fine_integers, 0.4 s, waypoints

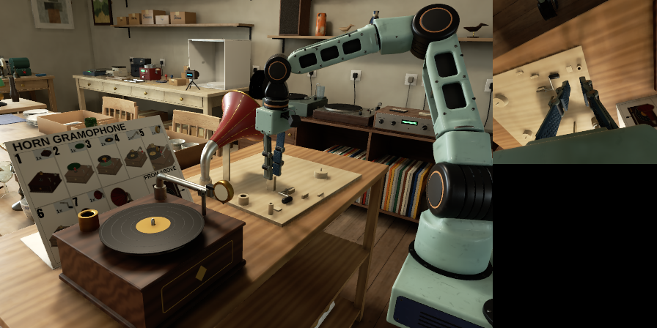R 490 -69 943, 5 -7 -100, 15 99 -6, 26. Base. Camera 17 746 1291, 54 -78 -33, -82 -57 2
49032,-6855,94295,2342,30781,-988,2552,0,0,0

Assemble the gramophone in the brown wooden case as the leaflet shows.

50855,-17757,88169,3432,31491,-34,2551,-7,-3,-1
